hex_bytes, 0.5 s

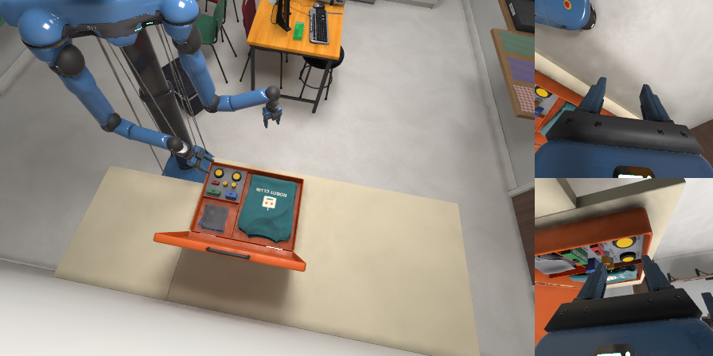R -249 1265 671, 66 74 -12, 18 -1 98, 62. L 89 1180 906, 5 100 -3, 93 -4 37, 60. Base. Camera 1377, 5 90 43, 100 -5 0

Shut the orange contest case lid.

8C06C142E85686B85B5665BE6FE7CA7976ED709641800800800
